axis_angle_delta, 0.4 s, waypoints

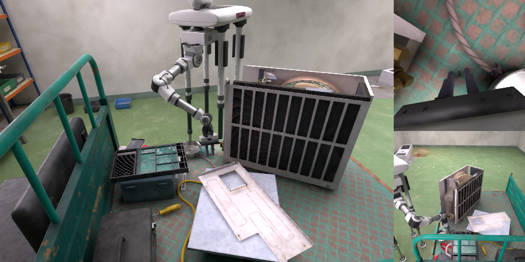R 583 357 14, 16 22 -96, 81 -59 0, 24. Camera 1556 983 891, -69 -51 -52, -58 82 -4

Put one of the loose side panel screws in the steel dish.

position: 0.0 0.0 0.1; rotation: 0.68 -0.30 -0.67 0.1; gripper: 2.0
